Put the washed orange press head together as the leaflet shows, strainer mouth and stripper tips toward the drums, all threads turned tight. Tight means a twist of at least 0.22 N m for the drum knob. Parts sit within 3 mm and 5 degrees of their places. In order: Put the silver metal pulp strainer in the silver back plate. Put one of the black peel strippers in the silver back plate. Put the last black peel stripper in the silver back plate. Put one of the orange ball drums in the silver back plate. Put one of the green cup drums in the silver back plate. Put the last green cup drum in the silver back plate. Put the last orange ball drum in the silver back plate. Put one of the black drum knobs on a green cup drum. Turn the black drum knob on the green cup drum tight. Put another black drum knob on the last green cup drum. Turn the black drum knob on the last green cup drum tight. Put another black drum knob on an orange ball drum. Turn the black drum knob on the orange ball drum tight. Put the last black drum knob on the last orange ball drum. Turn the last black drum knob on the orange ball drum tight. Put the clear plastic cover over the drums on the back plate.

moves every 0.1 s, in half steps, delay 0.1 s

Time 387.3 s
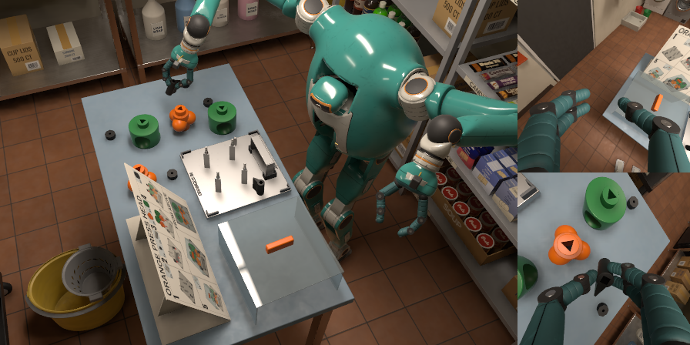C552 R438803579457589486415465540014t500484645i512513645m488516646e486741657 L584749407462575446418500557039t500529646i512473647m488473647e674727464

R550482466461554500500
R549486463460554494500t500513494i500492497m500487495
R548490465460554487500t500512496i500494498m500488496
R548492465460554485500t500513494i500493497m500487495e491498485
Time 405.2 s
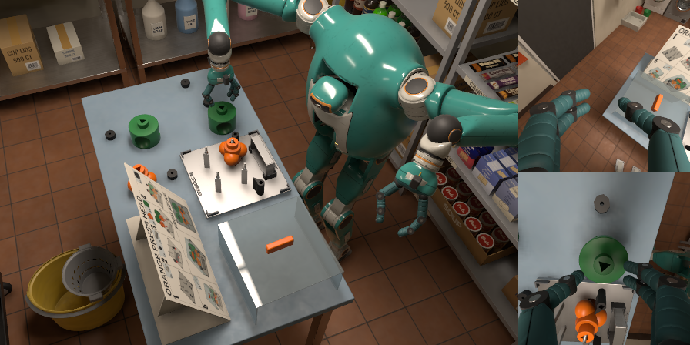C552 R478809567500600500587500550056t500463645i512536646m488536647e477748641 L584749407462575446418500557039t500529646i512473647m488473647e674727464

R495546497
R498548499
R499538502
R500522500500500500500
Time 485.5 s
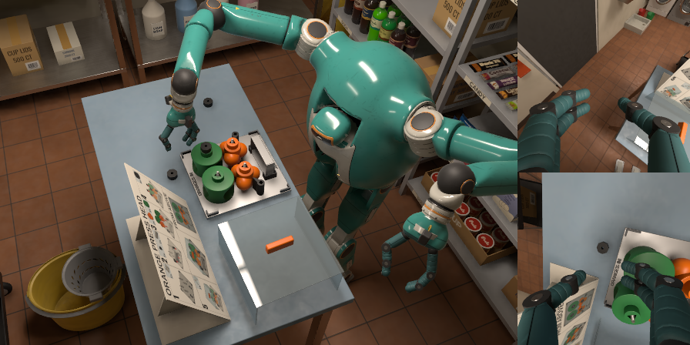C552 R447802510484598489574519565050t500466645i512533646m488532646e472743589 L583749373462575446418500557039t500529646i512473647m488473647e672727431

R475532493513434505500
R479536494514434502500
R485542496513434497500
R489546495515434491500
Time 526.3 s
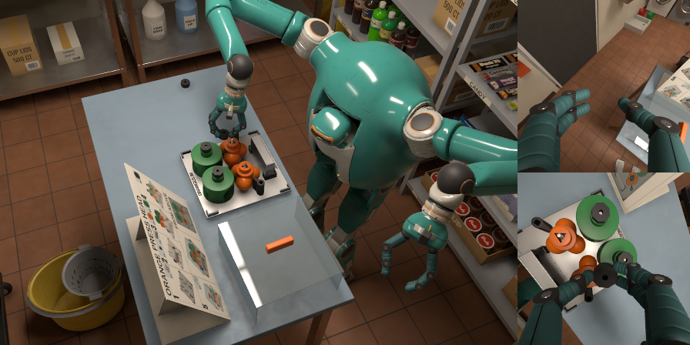C552 R485796515480596481402481505026t500478645i512520646m488523646e477732601 L583749373462575446418500557039t500529646i512473647m488473647e672727431

R562510429517480482500e490504390
R554524442522484481500e494512395
R539538461521488483500e498520415
R522536479518492488500e498522444
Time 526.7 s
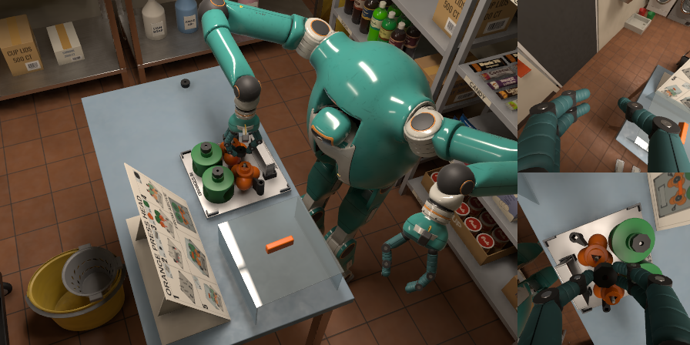C552 R498800501495600493401494490026t500478645i512520646m488523646e474732577 L583749373462575446418500557039t500529646i512473647m488473647e672727431

R508526492510496492500e500516469
hold
hold
R499500502500500500500
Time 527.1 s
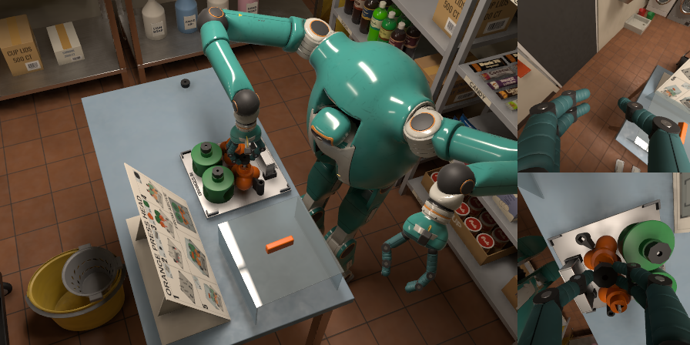C552 R499804500500600499401500487026t500478645i512520646m488523646e474735569 L583749373462575446418500557039t500529646i512473647m488473647e672727431

hold
R500504500
R500506500500498500500
R500510500
R502510501500498500500
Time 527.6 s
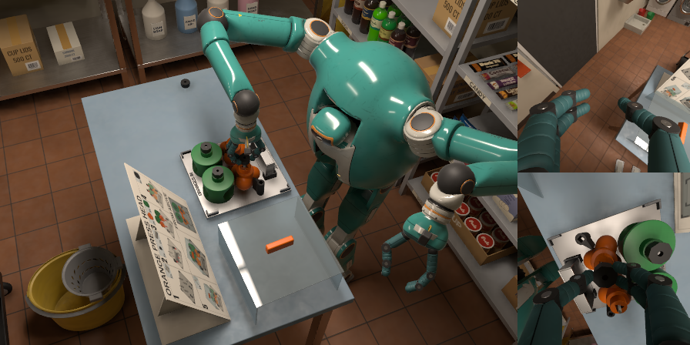C552 R499805500500600500401500486026t500478645i512520646m488523646e474736569 L583749373462575446418500557039t500529646i512473647m488473647e672727431

R502512501500498500500
R500510500
R500510500
R500510500
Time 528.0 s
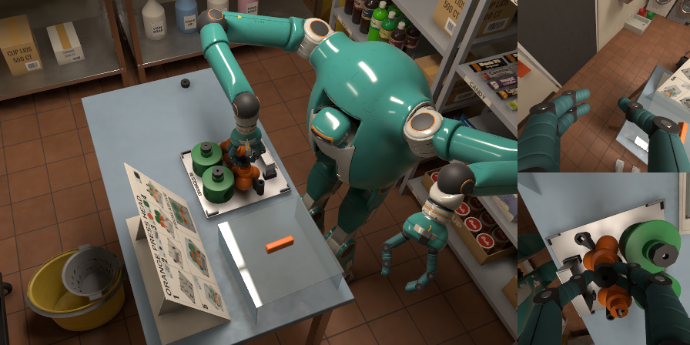C552 R500808500500600500401500485026t500478645i512520646m488523646e474737569 L583749373462575446418500557039t500529646i512473647m488473647e672727431

R500512500
R500512500
R500508500
hold
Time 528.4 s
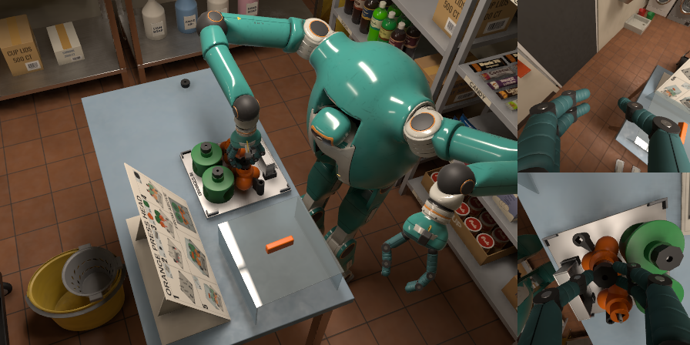C552 R499810500500600500401500485026t500478645i512520646m488522646e474738569 L583749373462575446418500557039t500529646i512473647m488473647e672727431

Rt500513496i500492498m500489497
Rt500514495i500491497m500488497
Rt500515494i500490497m500487496
R499506502500510500500t500514495i500491498m500488497
R499506502500528500500t500513496
R499504502500554500500
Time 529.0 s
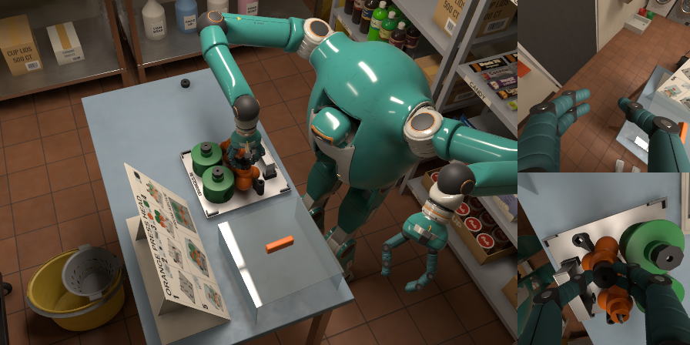C552 R499810500500600499401500488025t500479645i512520646m488522646e474738569 L583749373462575446418500557039t500529646i512473647m488473647e672727431

R500506500500584500500t500512496i500492498m500489497
R502506501500600500500e503490497
R501506502500604500500
R501506502500606500500
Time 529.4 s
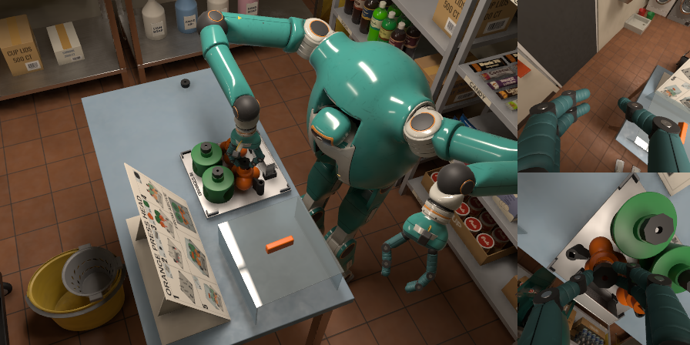C552 R499810499499600499409500541025t500479645i512520646m488522646e474737568 L583749373462575446418500557039t500529646i512473647m488473647e672727431

R502506501501608498500e503490497
R502506501501606498500
R504506501500606500500
R504506501500606500500
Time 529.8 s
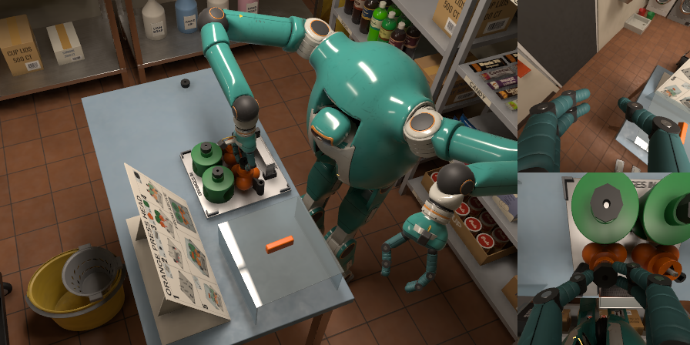C552 R499810499500600499465501593025t500479645i512520646m488523646e475734568 L583749373462575446418500557039t500529646i512473647m488473647e672727431

R504506501500606500500e505486495
R504506501500606500500
R504506501500606500500
R504506499500606500500
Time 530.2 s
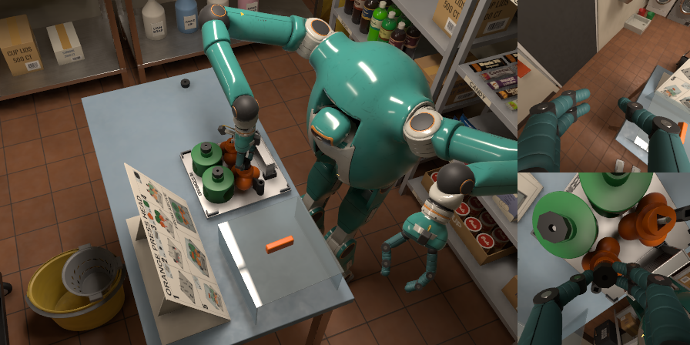C552 R499810500499600499541501591025t500479645i512520646m488522646e476731568 L583749374462575446418500557039t500529646i512473647m488473647e672727431

R504506499500608500500e508486494
R504506499500606500500
R504506499500606500500
R502506499500606500500
